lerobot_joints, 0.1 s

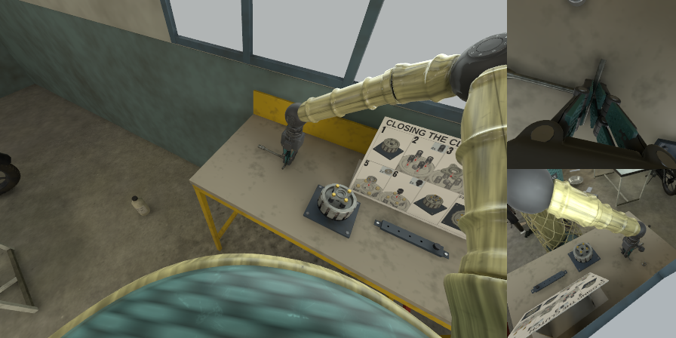R joints 106 17 44 89 -70 -51 -97, 788 -45 18, 0 -1 -100, -41 -91 1, 8. Torso joints 736. Base. Camera 126 11 729, 63 10 -77, 15 -99 0
{"j1.pos": 105.8, "j2.pos": 17.0, "j3.pos": 43.9, "j4.pos": 89.4, "j5.pos": -70.0, "j6.pos": -50.8, "j7.pos": -97.2, "grip.pos": 8, "t1.pos": 735.7, "forward.pos": 0.0, "left.pos": 0.0, "turn_left.pos": 0.0}

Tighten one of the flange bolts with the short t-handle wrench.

{"j1.pos": 105.8, "j2.pos": 16.9, "j3.pos": 43.8, "j4.pos": 89.4, "j5.pos": -70.0, "j6.pos": -50.7, "j7.pos": -97.1, "grip.pos": 0, "t1.pos": 735.7, "forward.pos": 0.1, "left.pos": 0.0, "turn_left.pos": 0.0}
